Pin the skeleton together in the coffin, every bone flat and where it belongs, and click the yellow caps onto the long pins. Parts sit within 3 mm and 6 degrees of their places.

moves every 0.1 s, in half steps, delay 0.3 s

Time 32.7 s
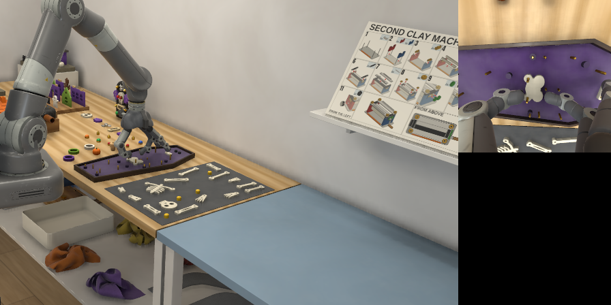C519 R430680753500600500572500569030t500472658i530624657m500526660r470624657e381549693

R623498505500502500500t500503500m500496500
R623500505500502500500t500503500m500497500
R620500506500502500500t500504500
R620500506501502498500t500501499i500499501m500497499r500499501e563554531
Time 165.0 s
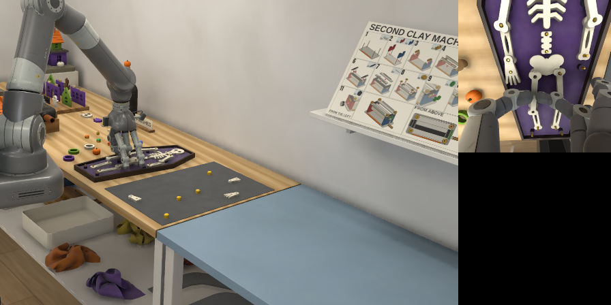C519 R414684749500600500560500420003t500485658i530611667m500512660r470611668e366547694

hold
hold
hold
Rt500501499
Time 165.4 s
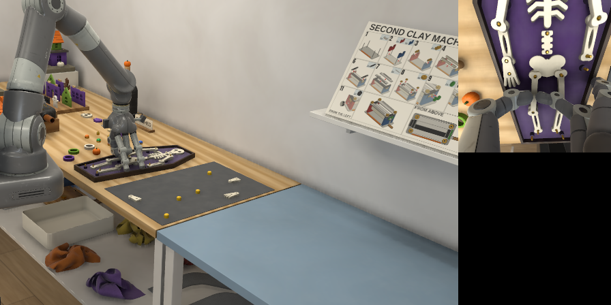C519 R414685749500600499560500420003t500485658i530611667m500512660r470611667e366548696

R501498498t500501500m500499500
Rt500499500m500501500
R500496500t500498500m500503500
Rt500496500m500504500
Ri500503498m500505500r500503498
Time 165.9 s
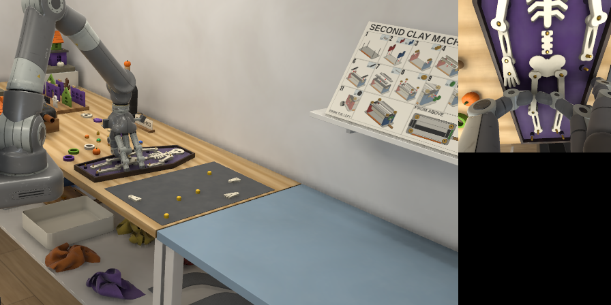C519 R414685749500600499560499420004t500485658i530611667m500512661r470611667e366548696

Ri500508494r500508494
Ri500510492r500510492
R500498500i500509493r500509493
R500484500i500506495r500507495
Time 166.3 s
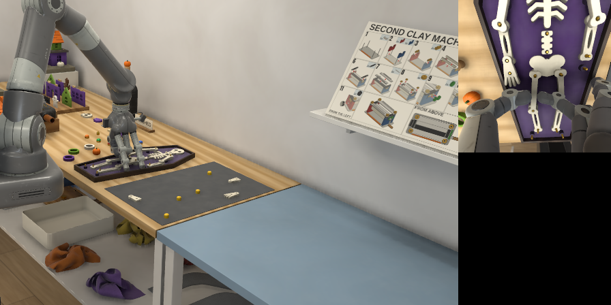C519 R414685749500600500560500420011t500481658i530612666m500516661r470612667e366548695

R506468496t500496500i500504497m500503500
R536458482
R569458465
R595472453
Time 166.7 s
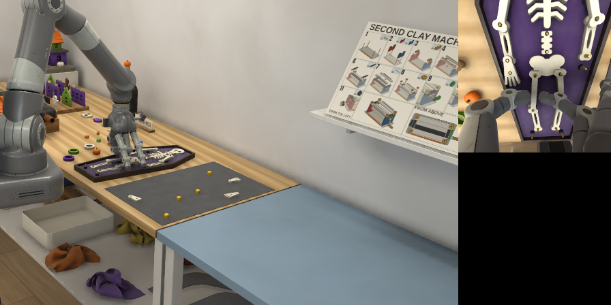C519 R414682749500600500560500420013t500481658i530623658m500517661r470624658e366547693

R605490447500498500500r500500499
R608500444
R610500445500498500500r500501499
R610500445
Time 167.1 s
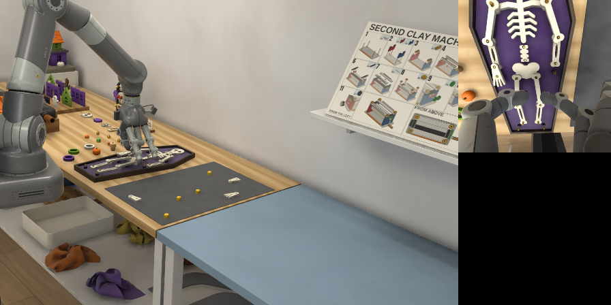C519 R430675740500600500560500420019t500477658i530625657m500520661r470624658e372546690

R608500444501498498500
R608500444499496497500e554524518
R608500444
R609500447
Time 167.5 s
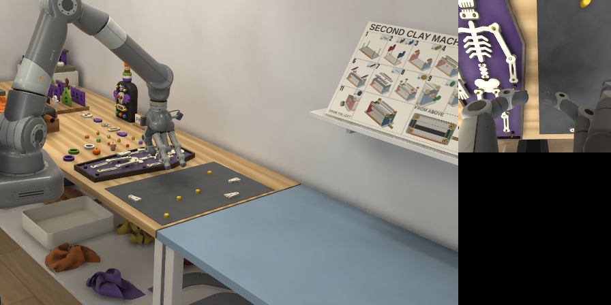C519 R455675728499600500562501421020t500477658i530624657m500520661r470625656e384550693

R610500445500498500500
R608500444
R607500446501498498500
R608500444
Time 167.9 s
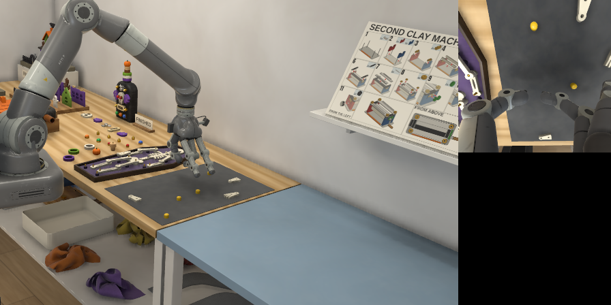C519 R479675716499600500563500423020t500477658i530624657m500520661r470625657e399557696

R605504445501498498500
R596516452
R580526461
R547530477
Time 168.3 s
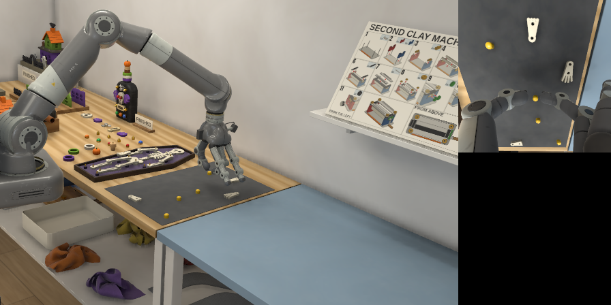C519 R503675704499600500565500424020t500477658i530624657m500520661r470625657e416567693

R517530493
R502520501
R499510502
R500504500
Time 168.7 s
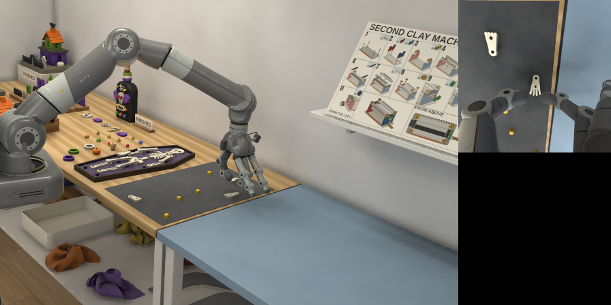C519 R518681696499600500565501424020t500477658i530624657m500520661r470625657e427576691

hold
hold
hold
R500508500
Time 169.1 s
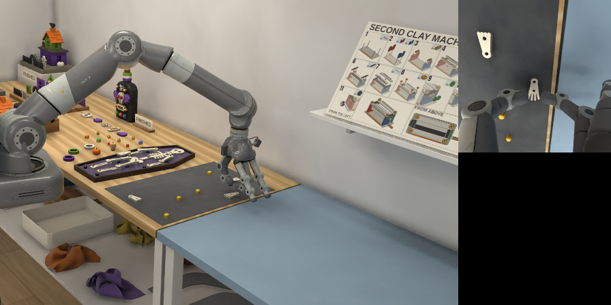C519 R518683696500600500565500424020t500477658i530624657m500520661r470625657e427577692

R500520500
R498526499
R500524500
R500518500
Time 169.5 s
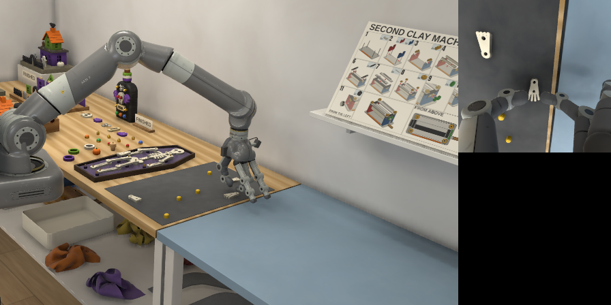C519 R518685696500600500565500424020t500477658i530624657m500520661r470625657e427577692

R500512500
hold
hold
R500500500t500504500m500495499
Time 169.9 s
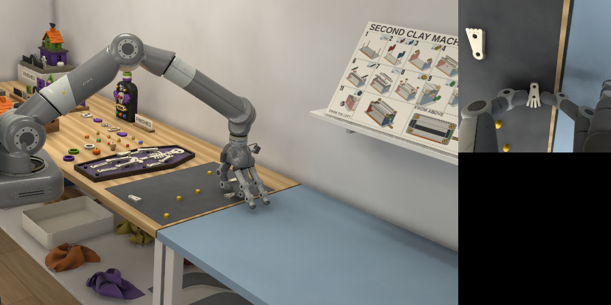C519 R518690696500600500565500424020t500477658i530624657m500520661r470625657e428579692

Rt500505500m500494499
Rt500505500
Rt500504500m500495500
Rt500500499i500498501m500497499r500498502
Ri500496504m500497498r500494505
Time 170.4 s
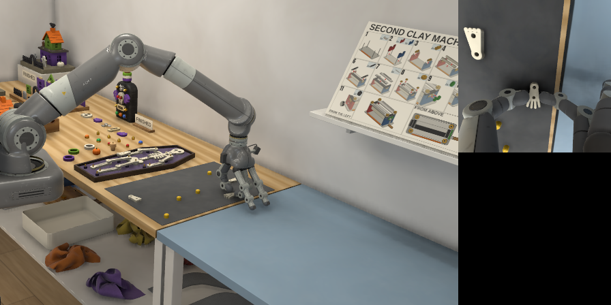C519 R518690696500600500565500424014t500479658i530624657m500517660r470625657e428579692

R500500500t500500498i500493506r500493506
R500492500t500503499i500492506m500496498r500494505
R500480500i500494504r500494505
R500464500i500495503
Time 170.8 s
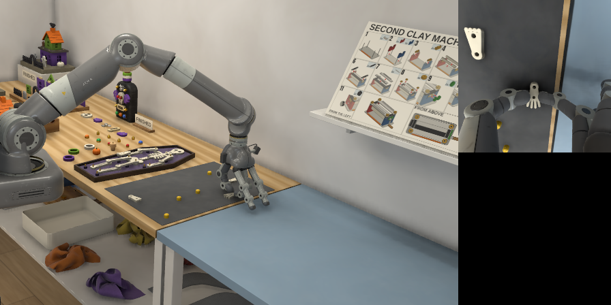C519 R518690696500600500565500424013t500480658i530622659m500516661r470623659e428579692

R500454500i500496503
R500452500
R500460500r500500499
R500478500
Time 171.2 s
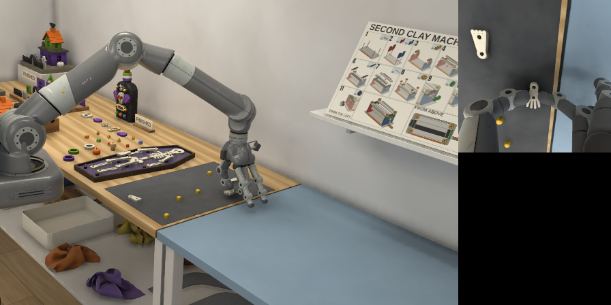C519 R518685696500600500565500424013t500480658i530614665m500516660r470615665e427577692

Rr500499500
R500500500r500497502
hold
R498498499
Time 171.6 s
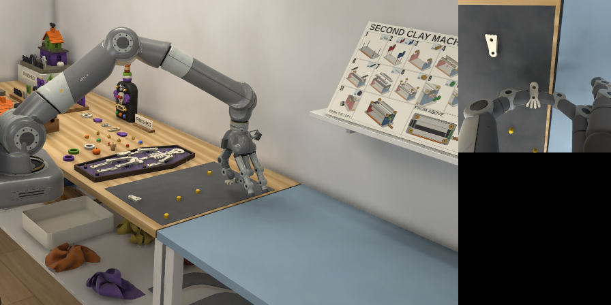C519 R518677696500600500565500424013t500480658i530611667m500516660r470614666e425574691

R494486504
R481474511
R451472527
R420478545
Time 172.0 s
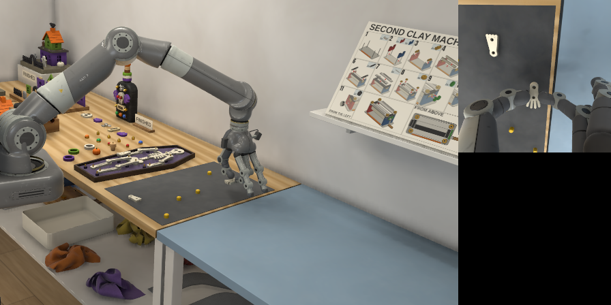C519 R517677696500600500565500424013t500480659i530611667m500516660r470611667e425574691

R401486556
R395494557
R394500556
R393500558
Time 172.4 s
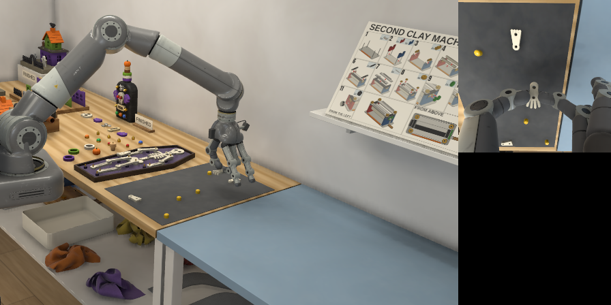C519 R501671706500600500565500424013t500480659i530611667m500516660r470611667e411563693

R394500561499502502500
R395500559e431472504
R393500558e433476500
R393500558
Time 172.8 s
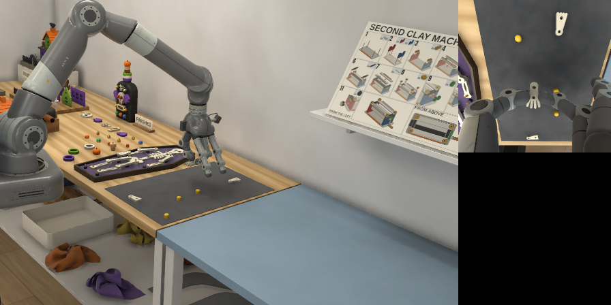C519 R478671719501600500565500424013t500480659i530611667m500516660r470611667e395554694

R395502559
R400510557
R413528548499502502500
R436544535
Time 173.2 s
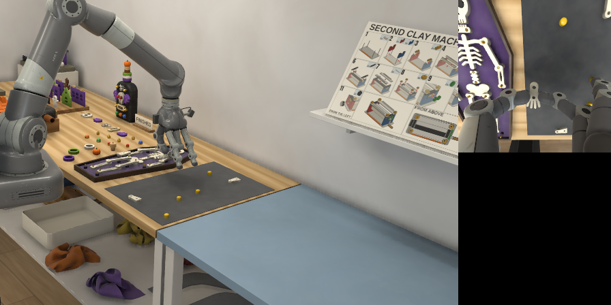C519 R454671732500600500564500423013t500480658i530611667m500516660r470611667e380549693

R465546521
R487536507
R498520499
R501510498
